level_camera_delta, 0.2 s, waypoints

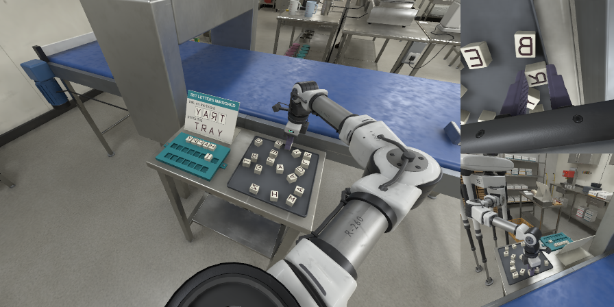R 234 526 565, 0 100 2, 46 -1 89, 25. Base. Head 2 46. Camera 559, 0 72 70, 100 0 0

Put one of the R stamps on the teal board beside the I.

R500483500500500500475 B500500500
